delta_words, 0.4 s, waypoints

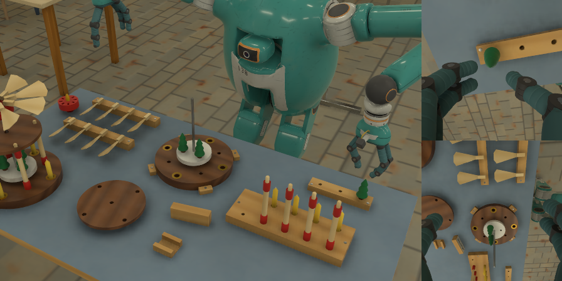R -287 569 1301, 4 100 -2, 49 0 87, 115, tips 0 -67 146, 12 65 146, -12 65 147. L 419 817 995, 4 100 -4, -72 5 69, 32, tips 0 25 145, 12 -24 146, -12 -24 147. Base. Camera 1709, 0 59 81, 100 0 0

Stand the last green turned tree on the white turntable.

R near 1 open 1t500499500i500500500m500500500 L right 4 down 18 cw 1 open 1t500500500i500501501m500500500 B501500500
